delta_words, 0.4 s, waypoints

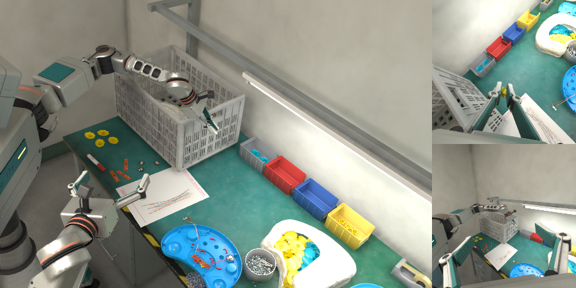R -174 736 713, 20 13 97, 97 -20 -17, 144. L 87 1041 1304, 58 82 6, -29 26 -92, 12. Camera 1346, 6 65 76, 100 -9 0

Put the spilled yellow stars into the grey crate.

R right 0 tipaway 0 open 1 L left 89 up 63 away 124 tipaway 9 cw 12 tipleft 4 close 2
